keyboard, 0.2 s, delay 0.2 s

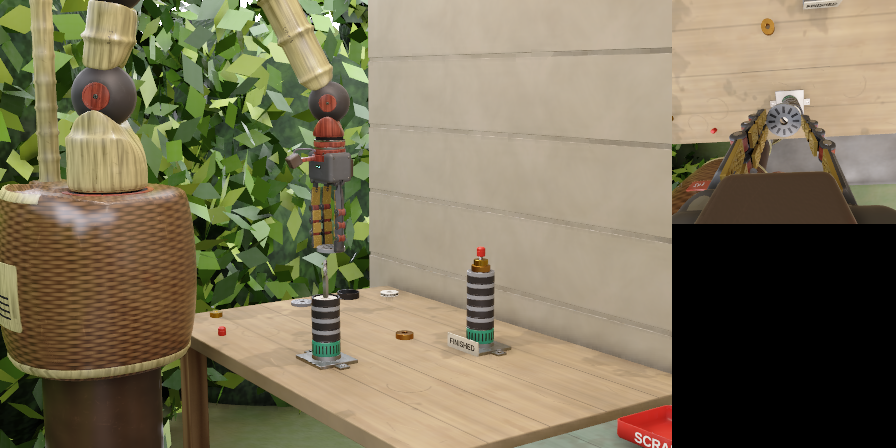R -15 335 1964, 0 100 1, 51 1 -86, 55. Base. Camera 581, 0 15 99, 100 1 0

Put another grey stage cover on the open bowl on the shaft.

> a1 s3 x4
